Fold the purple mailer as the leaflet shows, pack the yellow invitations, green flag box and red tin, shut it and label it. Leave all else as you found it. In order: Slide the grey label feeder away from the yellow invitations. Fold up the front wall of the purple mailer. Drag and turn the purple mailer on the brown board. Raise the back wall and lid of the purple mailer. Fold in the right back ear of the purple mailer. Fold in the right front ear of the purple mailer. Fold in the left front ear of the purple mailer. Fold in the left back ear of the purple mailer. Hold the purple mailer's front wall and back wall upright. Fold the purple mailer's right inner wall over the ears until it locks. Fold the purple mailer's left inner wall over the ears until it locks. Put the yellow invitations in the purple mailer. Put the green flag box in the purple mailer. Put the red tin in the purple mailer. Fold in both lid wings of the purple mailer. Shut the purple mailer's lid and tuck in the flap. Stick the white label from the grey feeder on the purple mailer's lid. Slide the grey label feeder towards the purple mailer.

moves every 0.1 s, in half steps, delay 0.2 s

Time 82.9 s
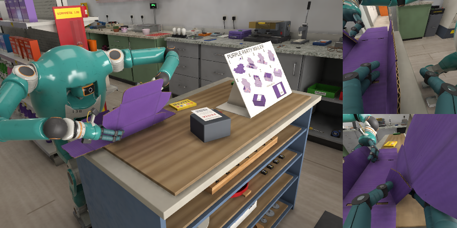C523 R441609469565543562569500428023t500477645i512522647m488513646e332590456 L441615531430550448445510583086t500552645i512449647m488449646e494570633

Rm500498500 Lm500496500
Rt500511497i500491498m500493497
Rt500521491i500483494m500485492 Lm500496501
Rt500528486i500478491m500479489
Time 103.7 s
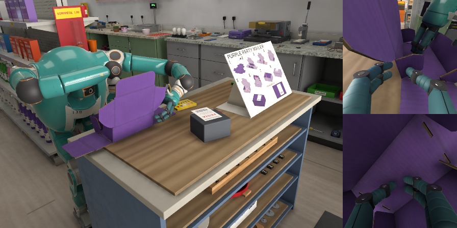C523 R441614495506599489600494503015t500483645i512515646m488516646e372563466 L472608502435542436430500571025t500521646i512479647m488478647e495586612

L488504484t500501500i500501499m500505500
Rt500497501 L490504486m500505500
L492502486m500505500
L494502488m500505500
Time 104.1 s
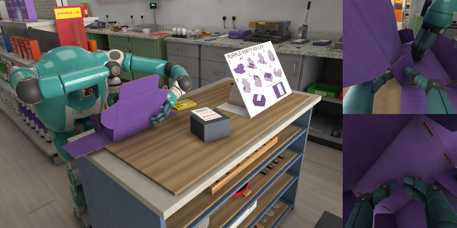C523 R441614495506599489600494503015t500483645i512515646m488516646e372563466 L469609500434542437431500572020t500518646i512480647m488482647e495587610

L496502492m500505500
Rt500497502 Lm500505500
Ri500501500 Lm500505500
Lt500495498i500504499m500504498
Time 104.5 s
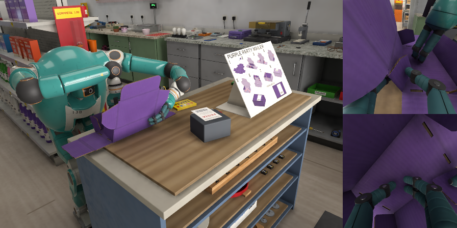C523 R441614495506599489600494503015t500483645i512515646m488516646e372563466 L468609498434542437431500572019t500520646i512480647m488488647e495588608

Lt500484494i500512496m500511495
Lt500475488i500519492m500518490
Lt500475487i500520491m500521489
Lt500481490i500517493m500521489
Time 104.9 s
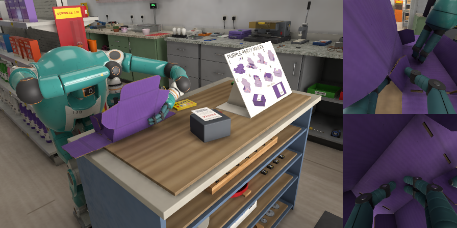C523 R441614495506599489600494503015t500484645i512516646m488516646e372563466 L468609497435542437431500572013t500516644i512483646m488491646e495588608

Rt500496503 Lt500486494i500513496m500516493
Lt500495498i500504499m500505498
Lt500501500i500499500m500499500
Lt500502500i500497500m500497500
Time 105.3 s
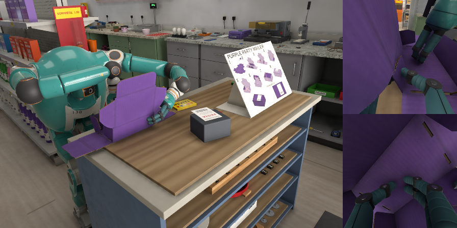C523 R441614495506599489600494503015t500484645i512516646m488516646e372563466 L468609497435542437431500572002t500510643i512488645m488493646e495588608

Lt500503499i500496499m500497499
Lt500504500i500496500m500496500
Lt500516502i500485501m500480500
Lt500521502i500482501m500479500
